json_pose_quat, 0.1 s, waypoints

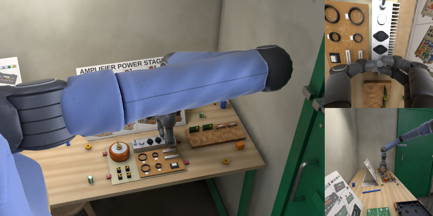R 507 -637 41, 6 0 -100, 100 -6 6, 7, tips 0 -16 158, 15 14 160, -15 14 160. Base. Camera -591 -313 1180, 73 -21 -65, -27 -96 -1
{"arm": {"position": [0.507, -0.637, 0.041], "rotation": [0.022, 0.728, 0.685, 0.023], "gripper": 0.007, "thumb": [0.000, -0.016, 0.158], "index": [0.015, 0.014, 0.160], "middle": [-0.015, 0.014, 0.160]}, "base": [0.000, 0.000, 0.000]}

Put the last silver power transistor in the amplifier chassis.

{"arm": {"position": [0.507, -0.637, 0.039], "rotation": [0.020, 0.724, 0.690, 0.025], "gripper": 0.000, "thumb": [0.000, -0.013, 0.157], "index": [0.015, 0.011, 0.158], "middle": [-0.015, 0.010, 0.157]}}
